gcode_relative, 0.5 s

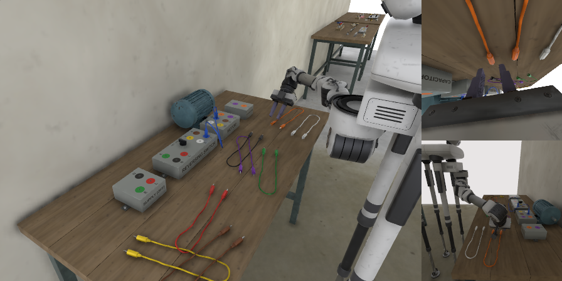R 597 -480 44, 11 64 -76, -99 16 -2, 30. Base. Camera 232 741 646, 44 -73 -52, -86 -52 0

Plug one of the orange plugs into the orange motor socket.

G91 G1 X-0.6 Y-0.5 Z-7.5 A0.0 B0.2 C-0.1 S29.9
